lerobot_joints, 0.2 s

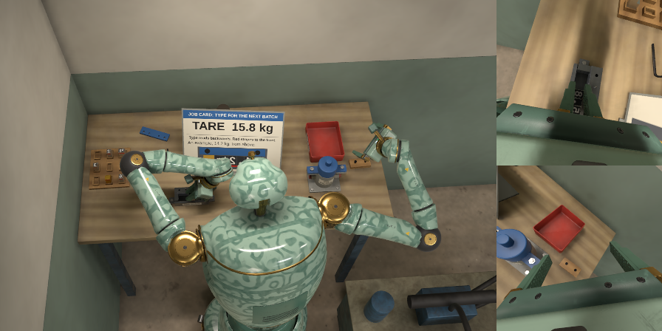R joints 117 127 -72 135 -100 83 -57, 352 -471 196, 71 9 -70, 51 -75 42, 110. L joints 121 22 -109 130 -133 133 133, 381 176 49, 12 55 -83, 98 -21 0, 16. Torso joints 210. Base. Camera -527 264 1841, 47 -16 -87, -28 -96 2
{"right_j1.pos": 117.2, "right_j2.pos": 126.6, "right_j3.pos": -71.7, "right_j4.pos": 134.6, "right_j5.pos": -100.4, "right_j6.pos": 82.7, "right_j7.pos": -57.4, "right_grip.pos": 100, "left_j1.pos": 120.9, "left_j2.pos": 22.0, "left_j3.pos": -108.7, "left_j4.pos": 129.9, "left_j5.pos": -133.1, "left_j6.pos": 133.1, "left_j7.pos": 133.3, "left_grip.pos": 15, "t1.pos": 210.0, "forward.pos": 0.0, "left.pos": 0.0, "turn_left.pos": 0.0}

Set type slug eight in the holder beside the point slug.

{"right_j1.pos": 117.2, "right_j2.pos": 126.6, "right_j3.pos": -71.7, "right_j4.pos": 134.6, "right_j5.pos": -100.4, "right_j6.pos": 82.7, "right_j7.pos": -57.4, "right_grip.pos": 100, "left_j1.pos": 120.6, "left_j2.pos": 21.5, "left_j3.pos": -108.5, "left_j4.pos": 129.8, "left_j5.pos": -133.1, "left_j6.pos": 133.1, "left_j7.pos": 133.6, "left_grip.pos": 7, "t1.pos": 210.1, "forward.pos": 0.1, "left.pos": 0.1, "turn_left.pos": 0.0}
